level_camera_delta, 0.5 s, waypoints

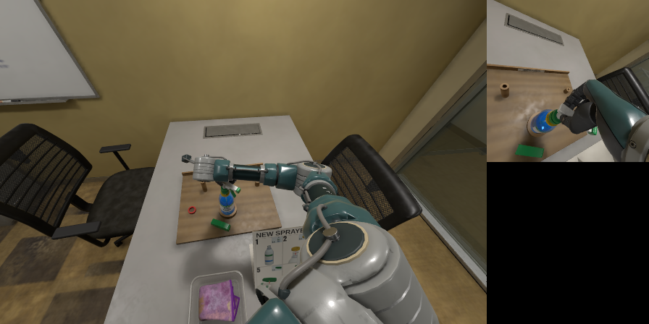R -87 596 444, -4 100 2, 50 1 86, 13, tips 14 31 124, 19 59 126, 4 59 125, -13 58 121, -28 55 109. Base. Head -39 47. Camera 872, 0 73 68, 100 0 0

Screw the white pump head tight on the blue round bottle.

R500506498499501500487t502530488i500479491m501493497r501497499l500499500 B499500500
